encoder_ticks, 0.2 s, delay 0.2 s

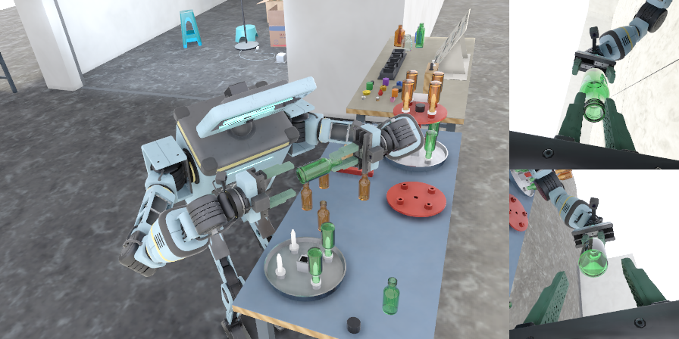R joints 114 35 -42 85 135 -61 49, 561 -87 431, 0 100 0, 0 0 100, 66. L joints 121 36 -56 86 -35 51 -137, 562 47 429, 0 -100 1, -1 -1 -100, 23. Torso joints 308. Base. Camera 1263 -502 995, -76 36 -54, 49 87 -11
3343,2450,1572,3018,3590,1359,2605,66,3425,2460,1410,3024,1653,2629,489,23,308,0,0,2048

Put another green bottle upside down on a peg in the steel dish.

3356,2393,1538,3035,3532,1429,2641,66,3424,2459,1410,3025,1653,2628,489,1,308,0,0,2048
